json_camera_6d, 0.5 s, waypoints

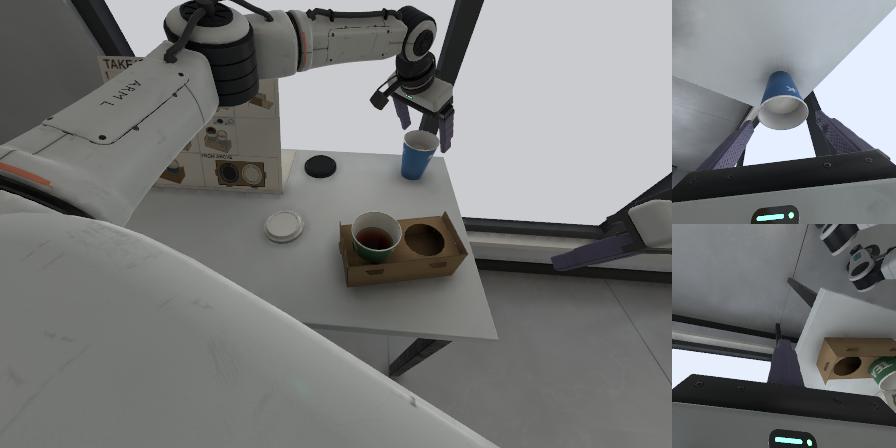R 379 63 408, -14 40 90, -99 -4 -13, 0. L 223 -225 618, 40 30 86, -59 -63 50, 116. Base. Head 30 52. Camera 470, 0 -62 -79
{"right": {"position": [0.379, 0.063, 0.408], "rotation": [0.015, 0.914, -0.405, -0.991, -0.041, -0.130], "gripper": 0.000}, "left": {"position": [0.223, -0.225, 0.618], "rotation": [-0.696, 0.714, 0.074, -0.595, -0.631, 0.498], "gripper": 0.116}, "base": [0.000, 0.000, 0.000], "head": [0.524, 0.905]}

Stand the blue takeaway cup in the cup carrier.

{"right": {"position": [0.378, 0.063, 0.408], "rotation": [0.015, 0.914, -0.405, -0.991, -0.041, -0.130], "gripper": 0.000}, "left": {"position": [0.224, -0.212, 0.635], "rotation": [-0.695, 0.716, 0.075, -0.596, -0.630, 0.498], "gripper": 0.083}, "base": [0.000, 0.000, 0.000], "head": [0.522, 0.904]}
